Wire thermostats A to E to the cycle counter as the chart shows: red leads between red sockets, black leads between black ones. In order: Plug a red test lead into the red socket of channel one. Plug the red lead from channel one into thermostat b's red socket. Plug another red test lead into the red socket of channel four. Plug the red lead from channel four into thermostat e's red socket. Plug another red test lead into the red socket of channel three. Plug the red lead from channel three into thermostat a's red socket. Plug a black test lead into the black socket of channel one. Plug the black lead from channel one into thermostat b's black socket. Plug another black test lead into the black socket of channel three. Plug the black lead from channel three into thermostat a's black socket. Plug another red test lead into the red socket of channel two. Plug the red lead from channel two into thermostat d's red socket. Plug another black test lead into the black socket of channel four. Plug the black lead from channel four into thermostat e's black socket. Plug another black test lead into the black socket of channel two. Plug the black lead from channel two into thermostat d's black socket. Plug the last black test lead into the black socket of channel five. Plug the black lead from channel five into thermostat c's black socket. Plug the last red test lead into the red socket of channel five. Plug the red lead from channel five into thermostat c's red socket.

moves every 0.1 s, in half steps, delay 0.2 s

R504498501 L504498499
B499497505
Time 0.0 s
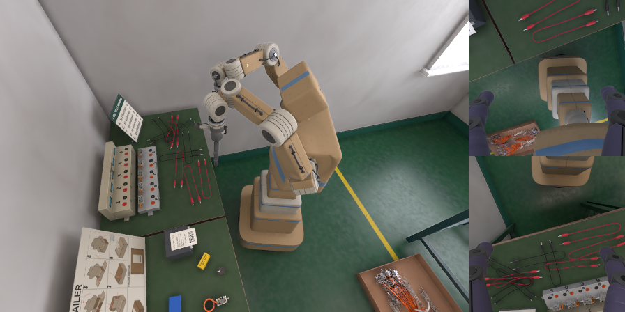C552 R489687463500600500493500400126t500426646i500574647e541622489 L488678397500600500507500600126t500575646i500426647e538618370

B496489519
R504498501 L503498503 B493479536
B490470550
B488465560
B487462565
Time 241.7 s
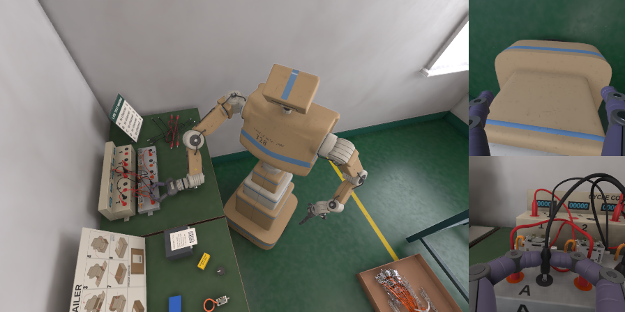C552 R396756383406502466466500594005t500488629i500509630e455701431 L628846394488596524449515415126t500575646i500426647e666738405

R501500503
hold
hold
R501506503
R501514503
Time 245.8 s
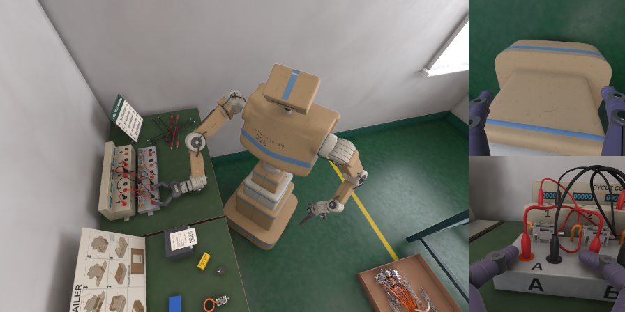C552 R401760382406503466466501594068t500460640i500544636e456705431 L628846394488596524449515415126t500575646i500426647e666738405

R499498504i500513502
R499498504i500511502
R499498504i500509502
R499498502i500507502
R499498502i500505502
R506496506i500503502
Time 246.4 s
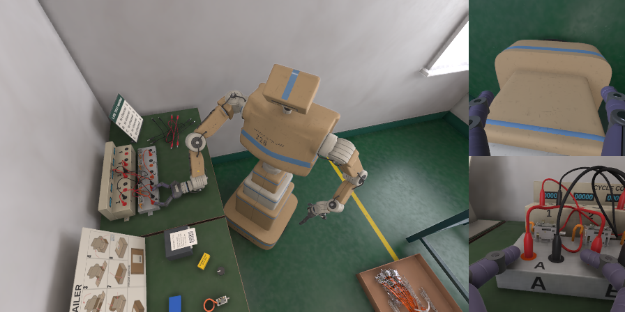C552 R402760381406503465465501594069t500461639i500547639e457705431 L628846394488596524449515415126t500575646i500426647e666738405

R518492510i500501501
R526490523i500499501
R527486539i500493499e464514551
R516480560i500491498e446510581
R499474580i500492498
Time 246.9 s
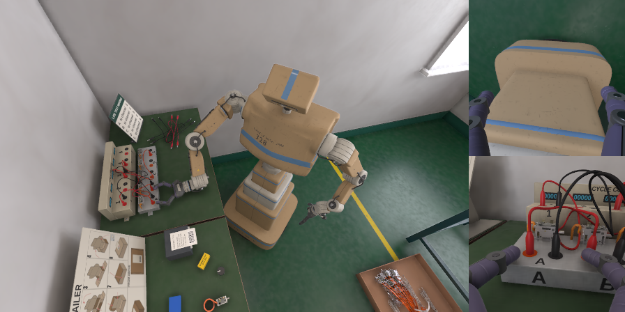C552 R405759383406503465465500594071t500461639i500549641e455707434 L628846394488596524449515415126t500575646i500426647e666738405

R494480563i500495499
R498490527
hold
hold
R497494509503500492500t500499502i500503505
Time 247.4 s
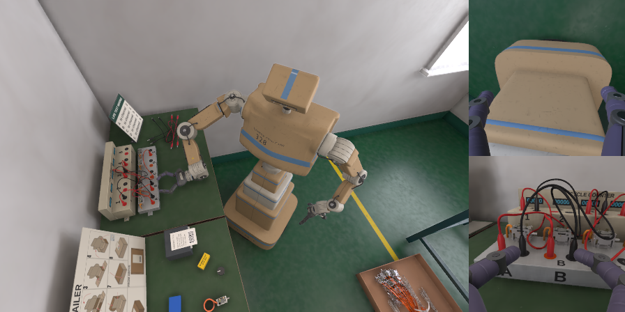C552 R406755397406503465465501594062t500461639i500539639e444708451 L628846395488596524449515415126t500575646i500426647e666738405

R494490517504502482500t500488507i500512507
R490488524506502475500e471466543
R489488526510502470500e468460551
R489486526511502466500e475468557
R491484522511502466500t500499501e482484553
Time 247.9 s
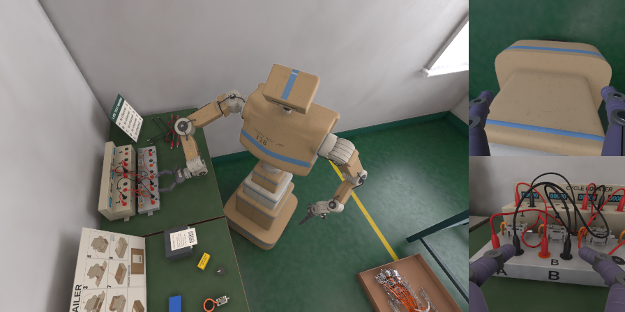C552 R405754400407514466466502594081t500452645i500549645e440704457 L628846394488596524449515415126t500575646i500426647e666738405

R490480524514502465500e489496553
R490478524513502466500e489494539
R490478524511502468500e485446512
R489476526511504468500e483420507
R488474530513506466500e485430518
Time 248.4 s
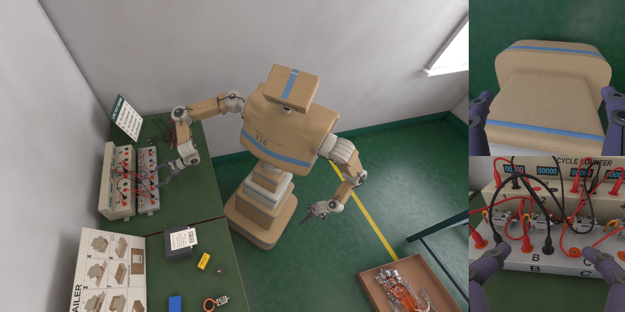C552 R402752406416547471468501595086t500448646i500551646e436700471 L628846394488596524449515415126t500575646i500426647e666738405

R488474530511504466500e495444528
R486472531512506464500e493450527
R487472532512506464500e498456520
R486470535511506466500e503454518
R485468539509508465500e502452513
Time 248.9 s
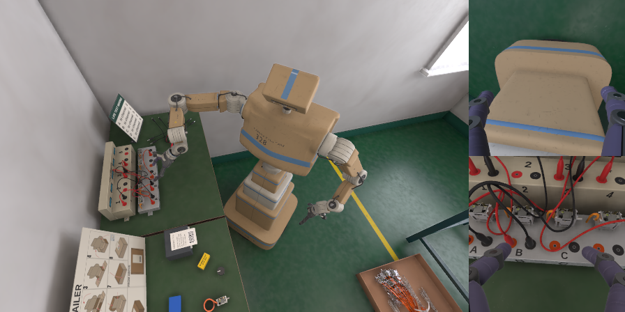C552 R399746414434573480472501596086t500448646i500551646e433682476 L628846394488596524449515415126t500575646i500426647e666738405

R481468544509512465500e504456508
R479470550509514467500e506456508
R478482554506514470500e506462508
R479496552504516476500e505472504
R484512537502514486500e503486499
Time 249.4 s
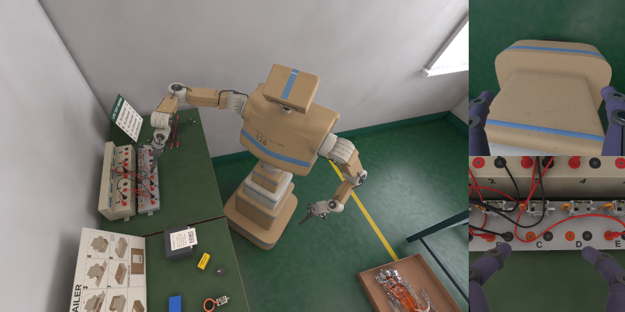C552 R395739425459591492480500598086t500448646i500551646e434670480 L628846394488596524449515415126t500575646i500426647e666738405

R491522520502508494500e501496498
R499516510501504498500e501496498
Re501498498
R502496501500500500500
hold
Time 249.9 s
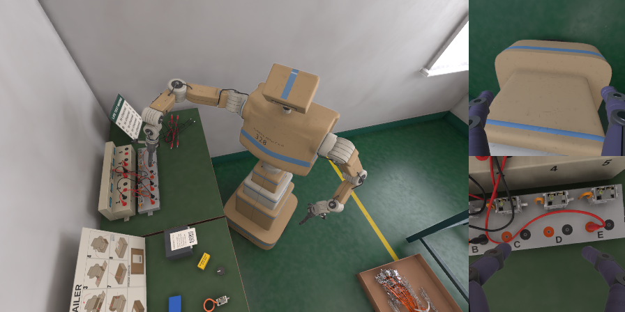C552 R391743433471596497490500599086t500448646i500551646e434666481 L628846394488596524449515415126t500575646i500426647e666738405

hold
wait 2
R504496501
R506496500
hold
hold
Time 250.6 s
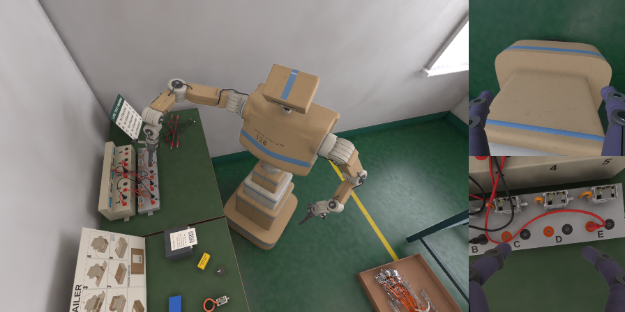C552 R391742433471596497490500599086t500448646i500551646e434666481 L628846394488596524449515415126t500575646i500426647e666738405

hold
B501501498
B504503490
R502496501 B509506478
B514510465
B519513455
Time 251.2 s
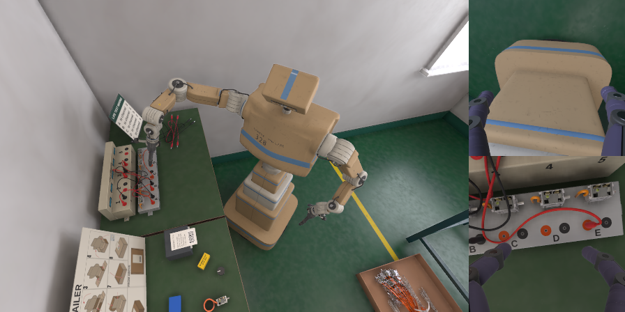C552 R391742436471596498492500600086t500448646i500551646e435666482 L627845392489596524447515416126t500575646i500426647e665738403

B523515445
B527517436
B530518429
B532519426
B534520422
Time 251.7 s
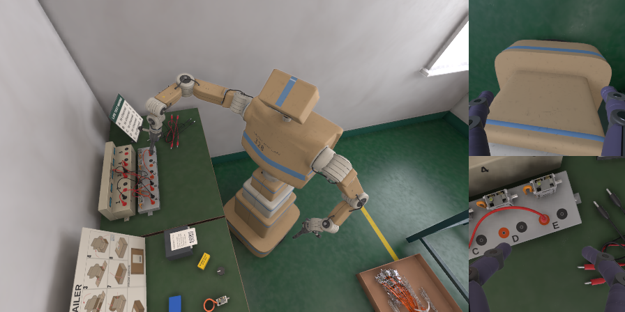C552 R391742456471596504512500599086t500448646i500551646e443666492 L614846367494596526432515428126t500575646i500426647e655738373

B533520423
B532519424
B530518430
B528517435
B524516442
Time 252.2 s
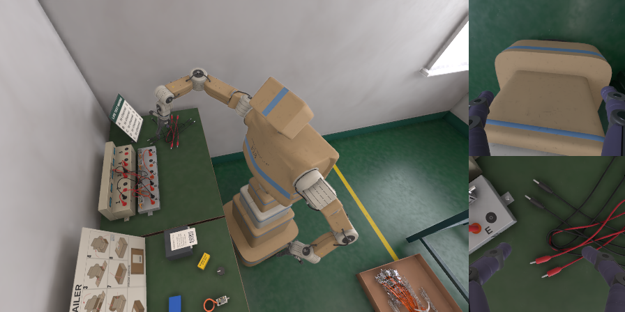C552 R399742485473596512539500592086t500448646i500551646e459666506 L587846337501596527414515451126t500575646i500426647e628738331

B520513452
B516510463
B511507475
B505503488
hold
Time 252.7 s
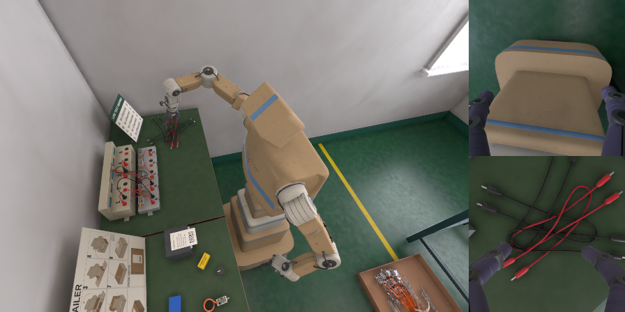C552 R408742502476596516556500583086t500448646i500551646e471666512 L566846322506596526407515467126t500575646i500426647e603738307

hold
hold
hold
hold
hold
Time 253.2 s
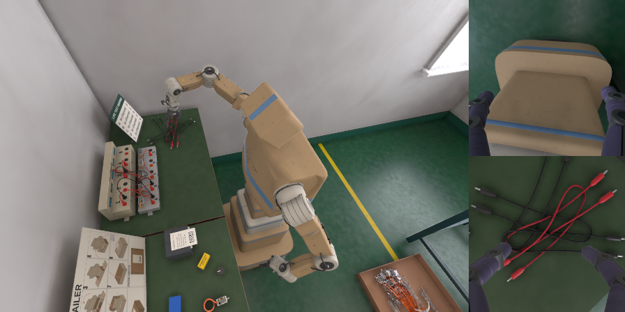C552 R409742504476596517557500582086t500448646i500551646e473666513 L564846321506596526406515468126t500575646i500426647e600738304

R503502492496508499500t500503500i500497501
R501506485492516499500t500512494i500487492
R499510478488524498500t500512493e487496483
R500512475484532497500t500509493i500486486e484498480
R499510470484534497500t500507493i500488490e484502480
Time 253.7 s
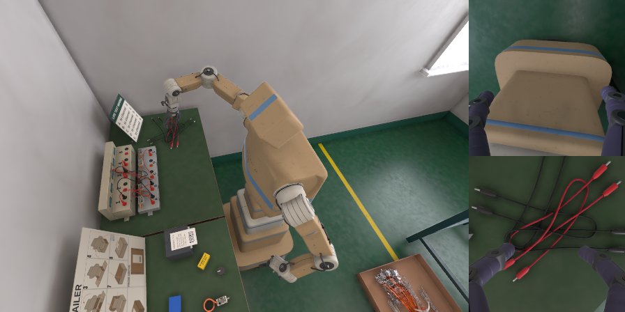C552 R408744502478596515563503578070t500456644i500543643e472667511 L564846321506596526406515468126t500575646i500426647e600738304

R499510470485534495500t500511490i500489493
R499508470485534495500i500490497
R501508471485534495500i500494499
R501506473487534494500t500503499i500494500e485498476
R501506473487534494500t500503500i500495500e483498473
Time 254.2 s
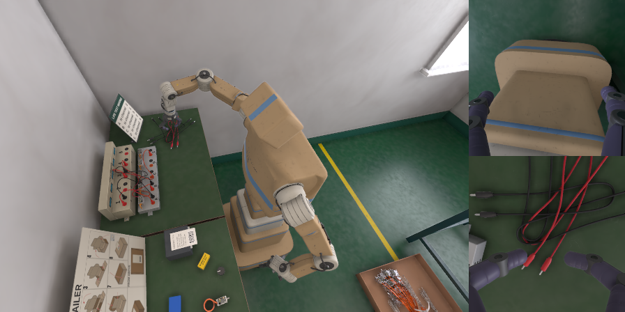C552 R408748494486599506585509553038t500471631i500525631e467667506 L564846321506596526406515468126t500575646i500426647e600738304

R499506470487534494500t500504500i500495500e483502473
R499510470488536492500t500504500e482512473
R499512472488536492500t500504499i500498499
R499516472489532490500t500507498i500494497
R500520475490530491500t500504500i500499500
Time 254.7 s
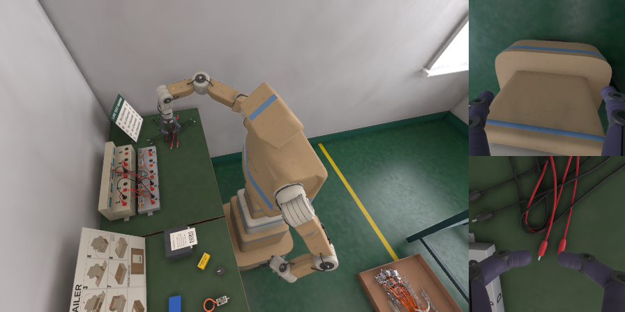C552 R407751486493600498598507521027t500476630i500519631e463668499 L564846321506596526406515468126t500575646i500426647e600738304

R501522479492526493500t500501500i500497499e489510477
R502524486495520496500t500503498i500493497
R503524491497512497500t500500501i500502501
R501514496499506497500t500500501
hold
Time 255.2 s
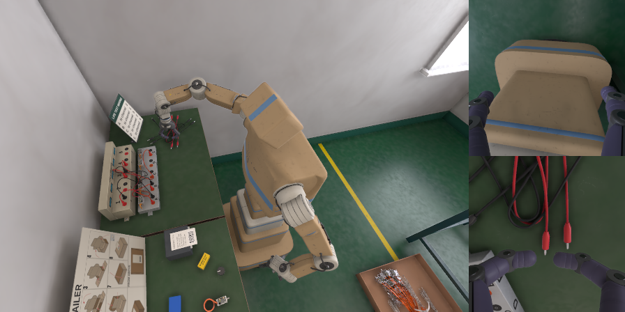C552 R407757480499600492600501497015t500482628i500513628e459672493 L564846321506596526406515468126t500575646i500426647e600738304

hold
R504498499
hold
hold
hold
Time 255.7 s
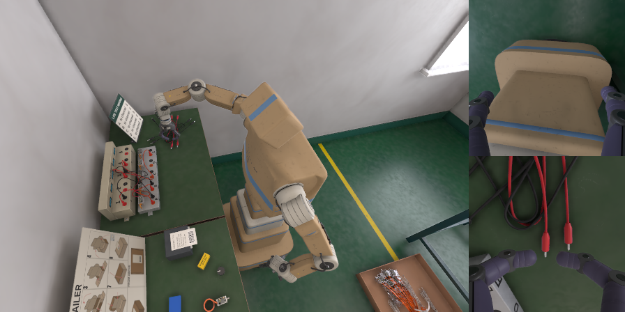C552 R407759480500600492600500495021t500481630i500518631e459673492 L564846321506596526406515468126t500575646i500426647e600738304

hold
R502496501
hold
R502496501
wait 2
R498520493502498501500
R495540490506498502500
R496544492506498500500
R499534496
R503526499
